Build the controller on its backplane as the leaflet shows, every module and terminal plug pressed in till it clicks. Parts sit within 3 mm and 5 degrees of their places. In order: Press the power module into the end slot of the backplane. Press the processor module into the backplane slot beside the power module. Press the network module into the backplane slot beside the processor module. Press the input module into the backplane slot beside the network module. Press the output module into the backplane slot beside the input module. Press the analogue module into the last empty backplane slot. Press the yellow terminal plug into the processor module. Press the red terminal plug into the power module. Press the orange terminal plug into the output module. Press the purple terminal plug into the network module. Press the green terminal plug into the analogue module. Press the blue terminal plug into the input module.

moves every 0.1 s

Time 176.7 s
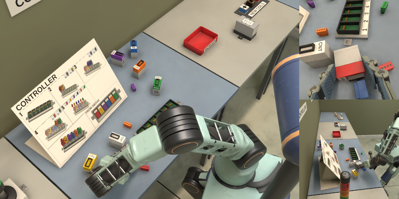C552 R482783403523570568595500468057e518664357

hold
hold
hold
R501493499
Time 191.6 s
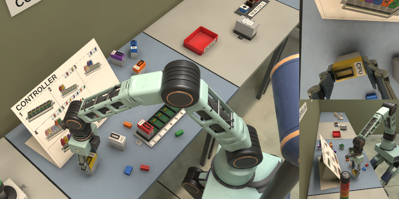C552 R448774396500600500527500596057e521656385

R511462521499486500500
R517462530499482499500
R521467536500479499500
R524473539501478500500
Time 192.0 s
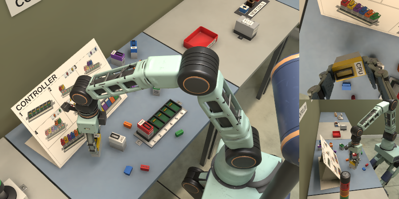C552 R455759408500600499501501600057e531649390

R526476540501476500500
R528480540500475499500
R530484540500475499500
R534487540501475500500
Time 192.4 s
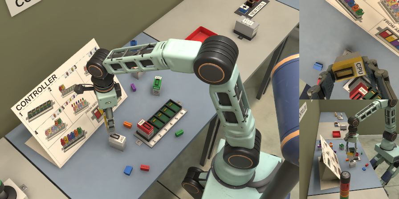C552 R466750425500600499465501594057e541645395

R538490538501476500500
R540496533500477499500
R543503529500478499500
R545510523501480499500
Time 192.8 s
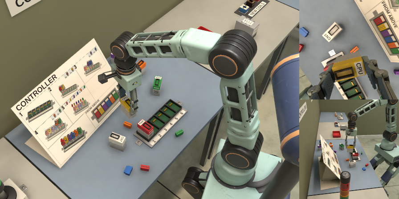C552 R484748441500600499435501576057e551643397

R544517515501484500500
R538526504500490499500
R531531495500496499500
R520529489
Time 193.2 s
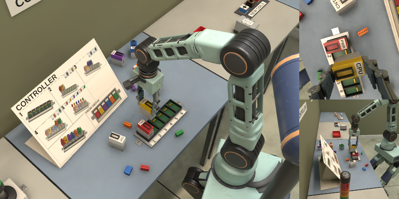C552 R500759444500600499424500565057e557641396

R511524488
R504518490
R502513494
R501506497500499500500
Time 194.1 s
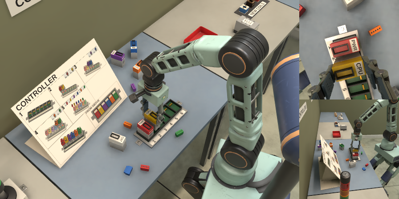C552 R503768439500600500423500564057e555642397

R497510500
R499510500
R500509500
R501510499
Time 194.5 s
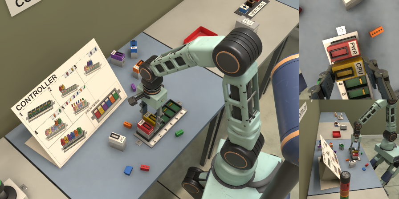C552 R503772439500600500423500564057e552643399

R500511500
R500511500
R500513500
R500515500
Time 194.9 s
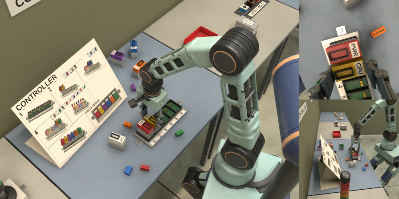C552 R503775439500600500423500564057e550643400

R500513500
R500512500
R500506500
R500500500
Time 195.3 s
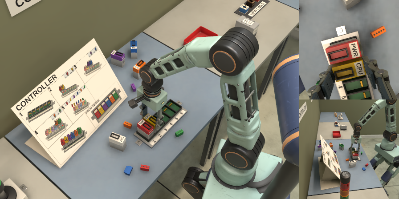C552 R503775439500600500423500564057e551643400

R500498500
hold
hold
R500498500500500500513
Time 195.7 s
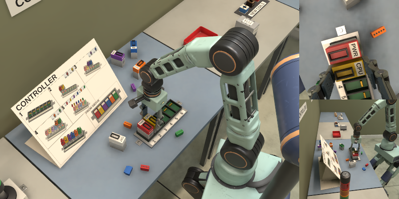C552 R503775439500600500423500564057e551643400

hold
hold
hold
R500495500
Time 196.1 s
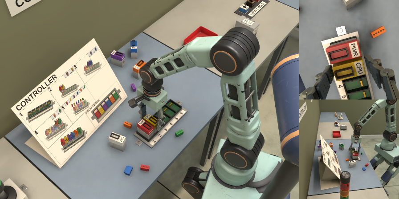C552 R503774439500600500423500564070e551643399

R500486500
R500478500
R500476500
R500480500
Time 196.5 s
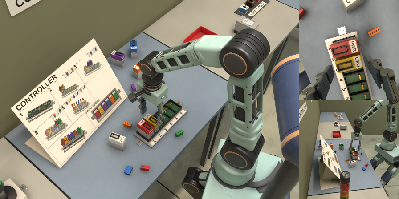C552 R503765439500600500423500564070e556642396

R500486500
R500492500
hold
hold
hold
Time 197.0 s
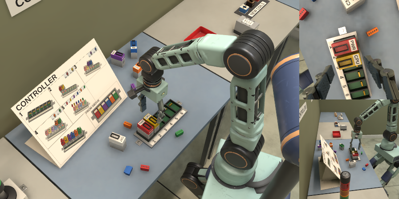C552 R503762439500600500423500564070e558641395

B500498498
B501494492
B502487483
B504480474
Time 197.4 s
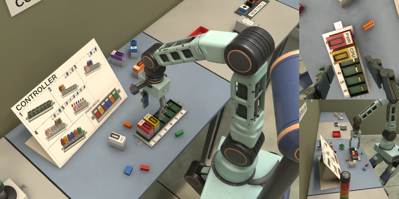C552 R505762445500600500425500567070e559641398

B504475467
B505470462
B505467458
B505466456
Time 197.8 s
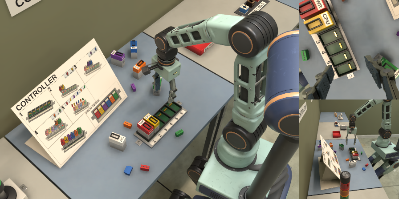C552 R517762467500600500434500575070e564641413

B505466456
B505467458
B504470461
B503475466
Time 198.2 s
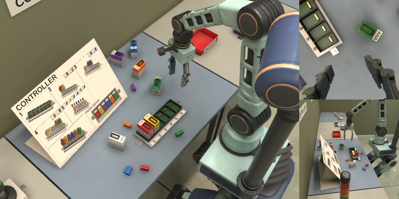C552 R531762488500600500444500583070e572641428

B503480473
B503486481
B502492490
hold
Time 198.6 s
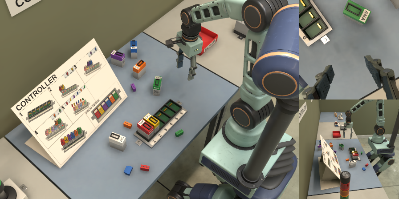C552 R538762495500600500448500585070e576641435

hold
hold
hold
hold
R490500505500499500506
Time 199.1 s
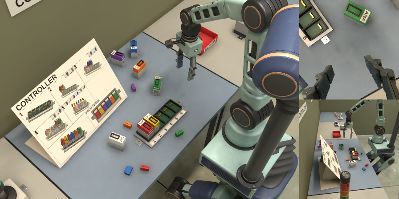C552 R537762495500600500448500585070e576641435

R479501511500498500500
R466503518500495500500
R458503523500492500500
R454503525500489500500
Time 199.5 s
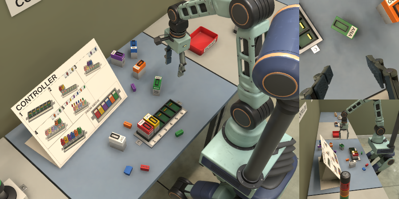C552 R524763502500600499442501581076e567644444

R454502525500488500500
R454502524501488500500
R454503524501488501500
R455503524501487501500
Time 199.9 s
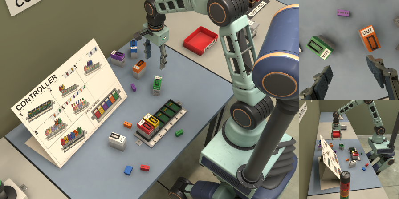C552 R506764511501600499429501571076e554652455

R455503525501487501500
R454503524501487501500
R455502525501488501500
R454502525500489501500
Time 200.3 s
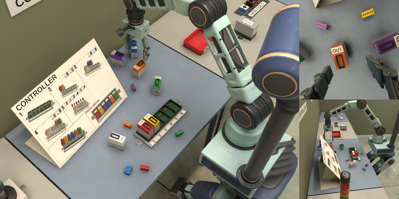C552 R484765523501600500416501554076e543664466

R455502524500490500500
R462502520501492500500
R471501515501495501500
R480500511501498502500
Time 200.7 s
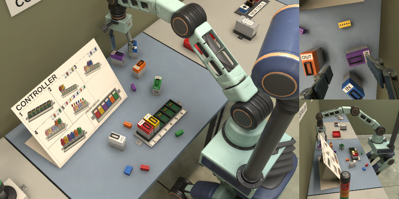C552 R467766531501600499410501544076e531681474

R487501508501499501500
R494500504
hold
hold
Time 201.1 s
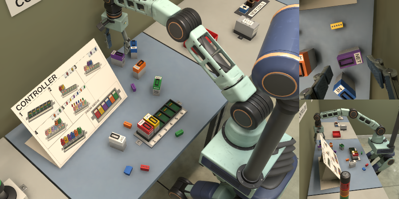C552 R464766533501600500410501543076e529686476

hold
R498508499
R497515499500499501500
R497521499
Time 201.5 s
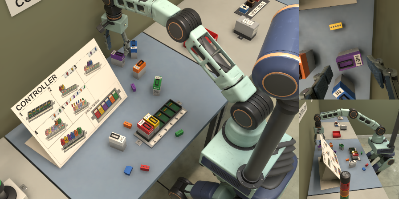C552 R463769533500600500409500542076e529686476

R498521500
R499519499
R500515499500500500460
R500509500501500500460
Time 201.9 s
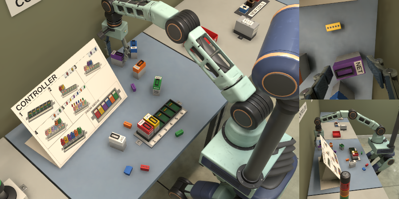C552 R463777533500600500409500542076e528689477

R500505501500500500460
R500502500500500500460
R500500500500500500460
R500500500500500500490
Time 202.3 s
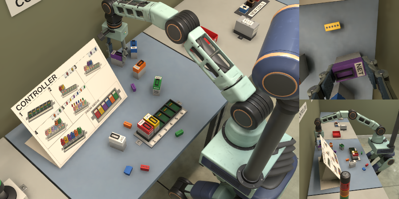C552 R463778533500600500409500542057e528689477

R500500500500500500490
R500500500500500500490
hold
hold
hold
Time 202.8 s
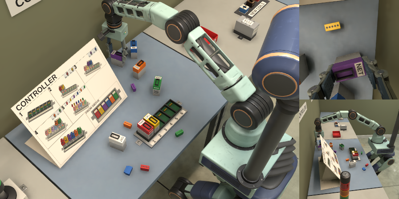C552 R463778533500600500409500542057e528689477

R500489499
R501476496
R506464487500501500500
R511460477500502500500
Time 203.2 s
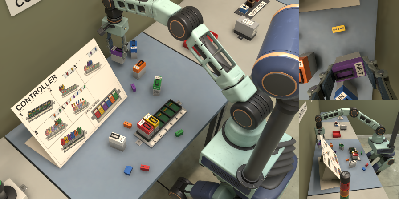C552 R464768529500600500410499543057e530683474

R516462467500503500500e517455472
R520469459499504500500
R524479455499505499500
R526485453499504499500
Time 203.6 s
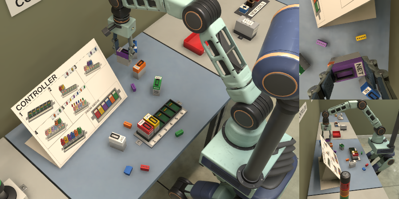C552 R472756514499600501412499548057e539663461

R527492452499504499500
R527497451499505500500
R527503451499505500500
R527506452499505499500
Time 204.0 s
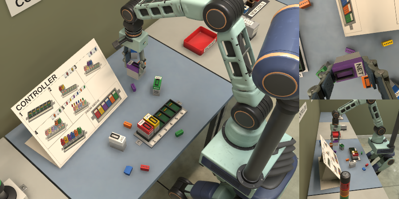C552 R484755493499600501416498553057e552650447

R525508452499505499500
R524510451499504499500
R524512451499504499500
R523513451499504500500
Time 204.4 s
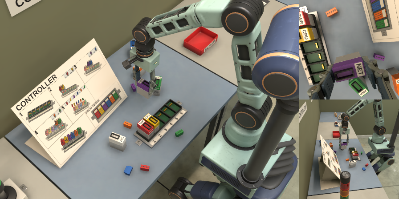C552 R497760469499600501420499560057e562644436

R523514451499504500500
R522514453500504500500
R518512461
R513509470499501499500
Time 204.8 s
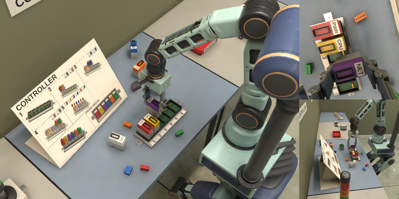C552 R506766451499600501423498563057e571641428

R509507480
R506505487
hold
hold
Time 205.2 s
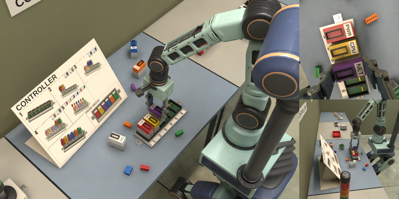C552 R508768446500600500423500564057e572640427

R500500500
hold
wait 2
R500503500
R501507500500501500500
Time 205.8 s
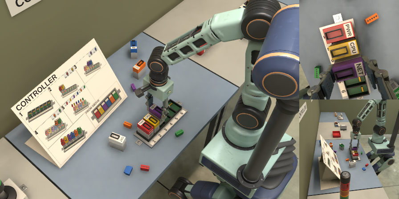C552 R508769446500600500423500564057e572641427

R501509500
R500509500
R500509500
R500510499
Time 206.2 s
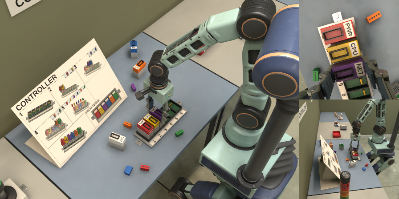C552 R509773446500600500423500564057e569641428

R500511500
R500513500
R500514500
R499517500
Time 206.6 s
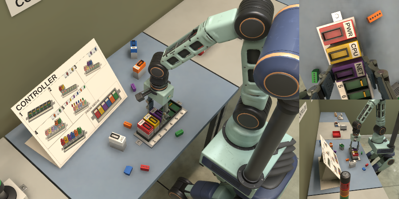C552 R509775446500600500423500564057e567641429

R499517500
R500512500
R500506501
R500500500
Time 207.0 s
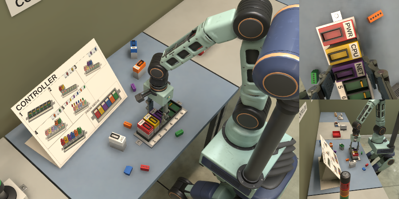C552 R509775446500600500423500564057e567642429

R500499500
R500498500
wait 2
R500499501500500500513
hold
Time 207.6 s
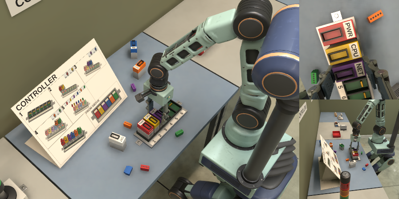C552 R509775446500600500423500564059e567642429

hold
hold
R500500499
hold
R500493500
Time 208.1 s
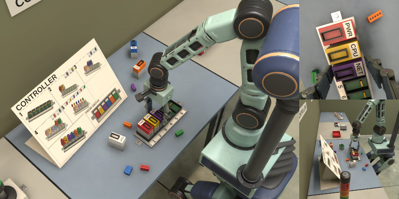C552 R509775446500600500423500564070e567642429

R500482500
R500473501499500500506
R499470504
R497470513500502500500
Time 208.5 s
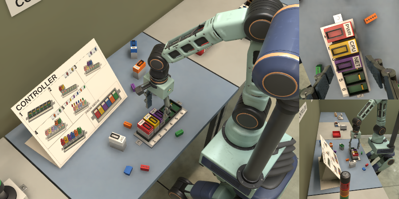C552 R509764447500600500423500564077e574640426

R494471525500505500500
R491477536500508500500
R489484544500510500500
R489492548500510499500
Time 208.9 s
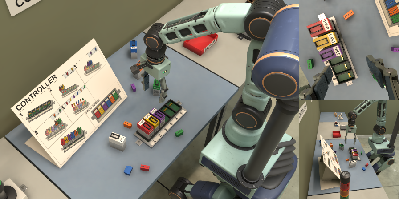C552 R505754461499600500431500572076e574640428

R489499550500511499500
R489504550501512500500
R489507549501513501500
R489509549501513500500
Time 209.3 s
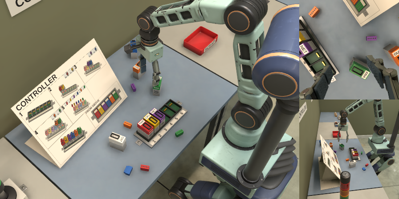C552 R499755483500600499445501583076e563644438

R488511548501513500500
R488511548501513500500
R489511548501513501500
R489511548501513501500e477520524
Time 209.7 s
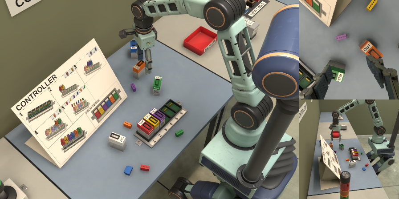C552 R494759504500600499462501593076e552651451

R488510548501513501500
R487509548501512500500
R488508549501511500500
R488507550501510500500
